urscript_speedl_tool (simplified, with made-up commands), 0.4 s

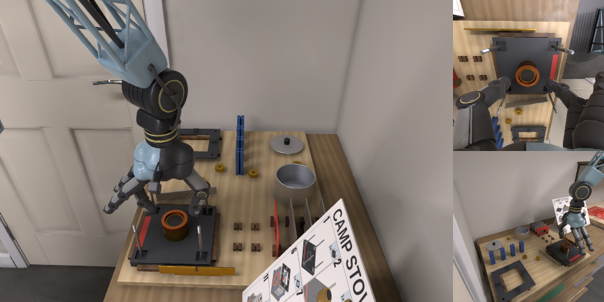R -129 521 530, -2 100 2, -100 -2 9, 71, tips 0 -48 176, 30 124 157, 0 46 178, -30 125 157. Base. Camera 634, -1 58 81, 100 2 0

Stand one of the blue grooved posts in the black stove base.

speedl(in_tool([-0.122, -0.061, -0.103, 0.00, 0.00, -0.02]), a=5)
rq_move(184)
set_thumb([0.000, 0.035, 0.000])
set_index([0.000, 0.000, 0.000])
set_middle([0.000, -0.033, 0.000])
set_ring([0.000, 0.000, 0.000])
set_base([0.000, 0.000, 0.000])
